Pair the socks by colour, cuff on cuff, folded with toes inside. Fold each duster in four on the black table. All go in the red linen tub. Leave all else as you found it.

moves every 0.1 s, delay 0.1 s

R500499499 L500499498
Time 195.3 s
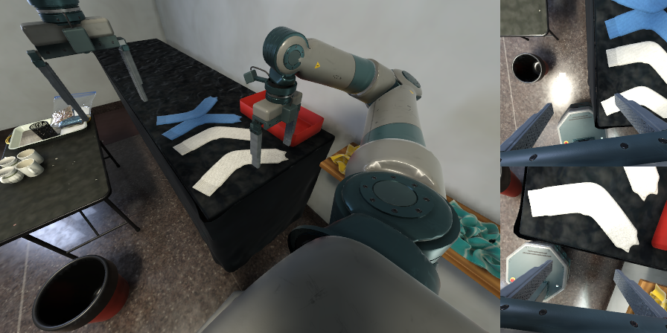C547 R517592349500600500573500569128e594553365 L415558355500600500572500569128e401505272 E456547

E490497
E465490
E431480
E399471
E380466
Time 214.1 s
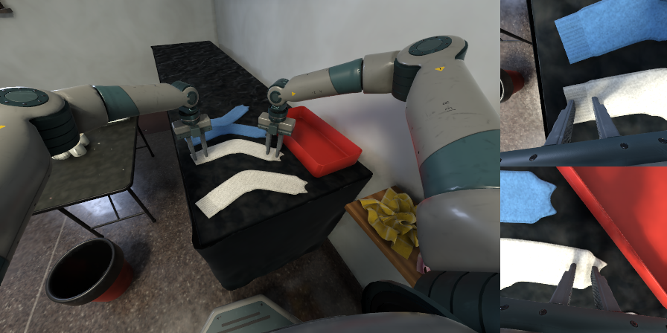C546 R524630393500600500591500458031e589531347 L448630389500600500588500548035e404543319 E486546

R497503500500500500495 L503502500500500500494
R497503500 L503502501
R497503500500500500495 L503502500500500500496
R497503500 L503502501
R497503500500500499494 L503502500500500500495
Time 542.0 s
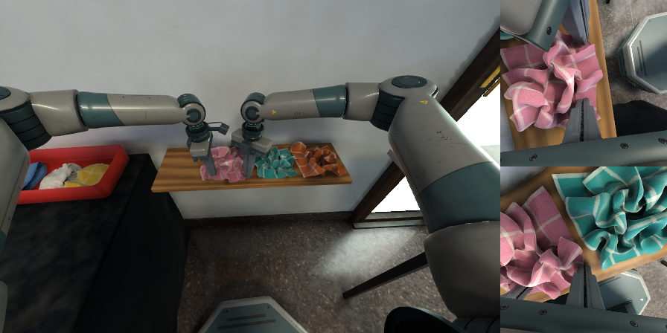C546 R497629362491599491586503449002e583547342 L465628365510600501503500400002e388543321 E494546

L494468498e497482496
L493472498500501500508
L492479497500508500500
L490486496500515499507
L487490494500521499500
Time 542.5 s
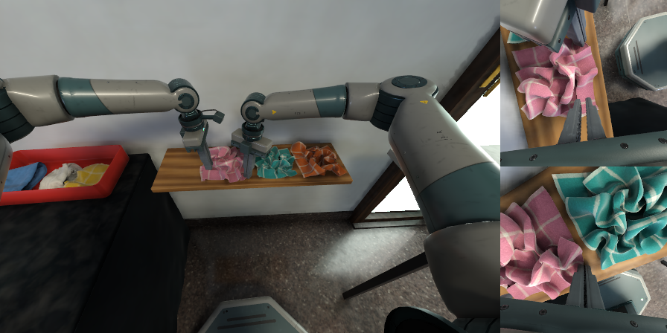C546 R497629362491599491586503449002e583547342 L462618364510599501500501400017e385537319 E494546

L484492493501524499507
L481494491501525499500
L479495490501525499507
L476497488501525499500e479504486
L475498488501524499500e479502485
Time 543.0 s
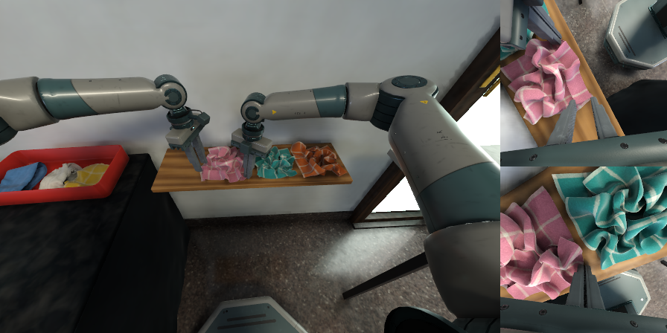C546 R497629362491599491586503449002e583547342 L457616362511599499471502404031e379538315 E494546

L481499490501518499500
L489499494
hold
hold
hold
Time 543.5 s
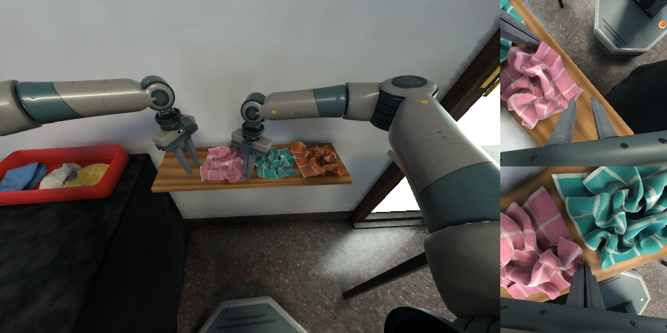C546 R498629362491599491586503449002e583547342 L450616359512599497451504413031e374538311 E494546

hold
L501502500500493503494
L502505501500486506489
L503509502500480508500
L503510502501477509494
L502511502501476509500
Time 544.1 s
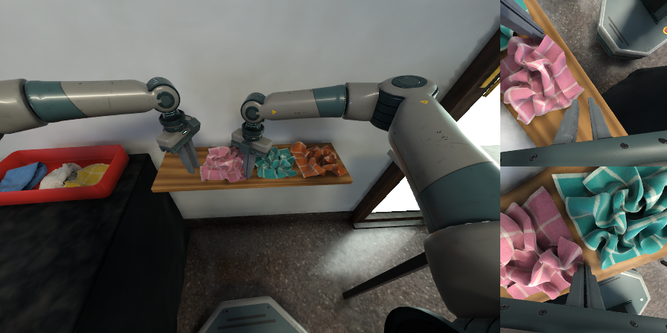C546 R498629362491599491586503449002e583547342 L450617359507600498463501407014e376538312 E494546

L502511501501476509495
L502512501501476509500e521495513
L502513501501476509500e523496514
L502513501501476509500
L502514500501477509500
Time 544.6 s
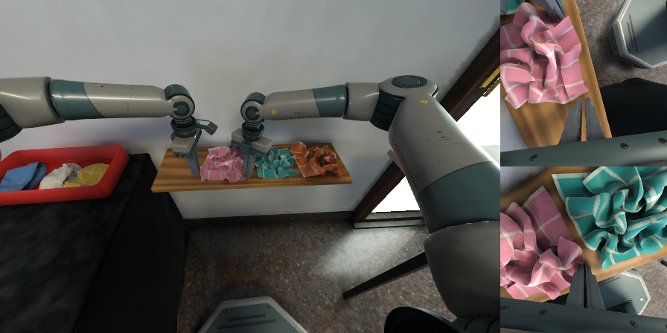C546 R497629362491599491586503449002e583547342 L451622360495600500495499400008e383536317 E494546

L503516500501483507500
L504518500500490504503
L504517500500496502503
L503515500500499500496
hold
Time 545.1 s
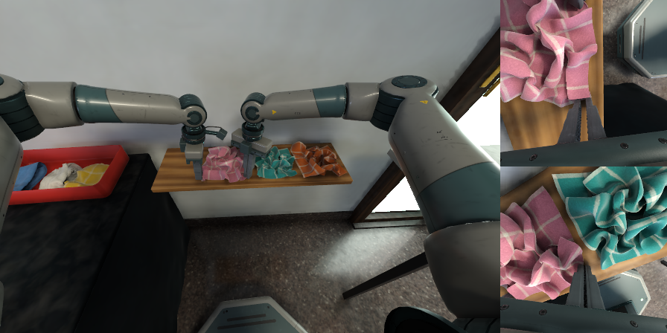C546 R497629362491599491586503449002e583547342 L452629360488599498513500401004e389538321 E494546

L501505499500500500497
L500504499
L498504499500500500506
L495504499
L492504499
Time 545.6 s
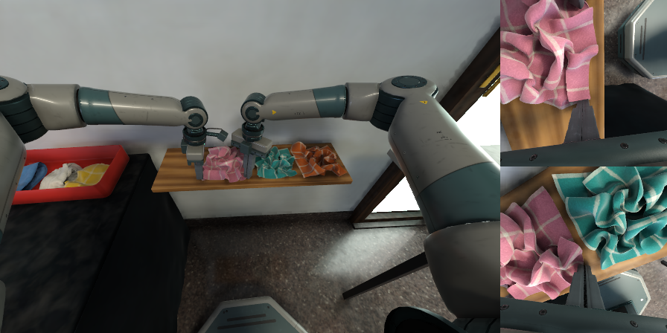C546 R497630362491599492586503449002e583547343 L452630361488599499513500401000e389539321 E494546

L487504498
L484504498
L482504498
L480504498
L479504498
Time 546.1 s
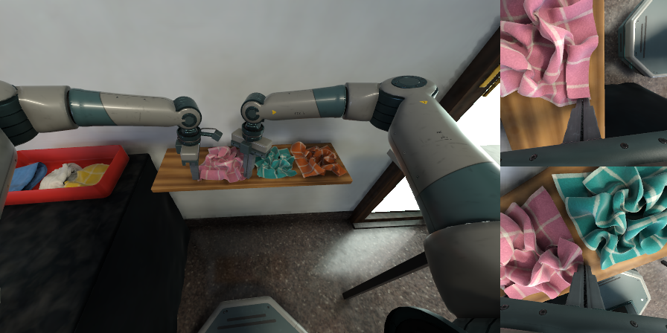C546 R497630362491599491586503449002e583547343 L449630361489599499513500401001e386539319 E494546

L477504498
L476504498e486500491
L476504498
L476504498
L476504498
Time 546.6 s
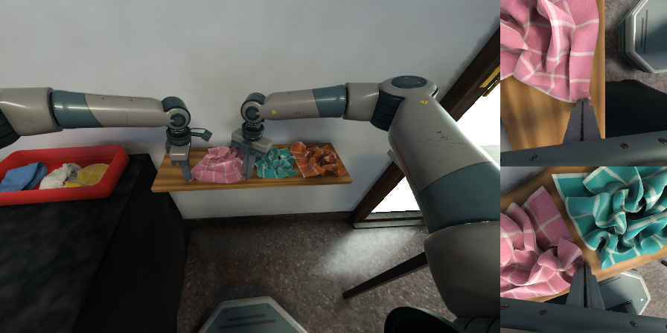C546 R497629362491599491586503449002e583547343 L441630360489599499513501401001e380539316 E494546

L477504498
L477504497
L479504497
L481504497
L483504498
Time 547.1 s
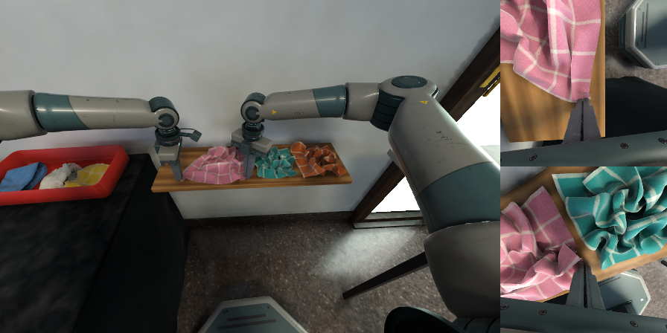C546 R497629362491599491586503449002e583547343 L433630360489599499513501401001e375539312 E494546

L486504498
L488504499
L491504499
hold
L496503499
